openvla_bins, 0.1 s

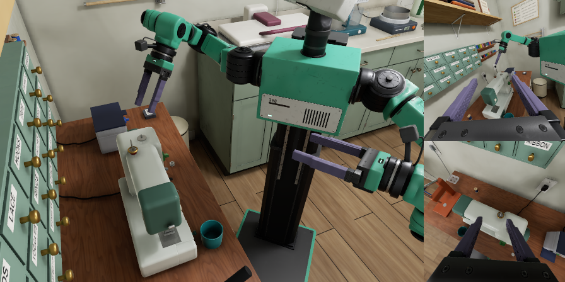R -192 -103 893, -36 91 18, -69 -39 60, 55. L 190 12 613, -80 -32 50, 59 -37 72, 80. Camera 928, 0 -77 -64

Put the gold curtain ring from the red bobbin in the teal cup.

126 134 132 133 140 133 175 128 128 128 128 128 128 255
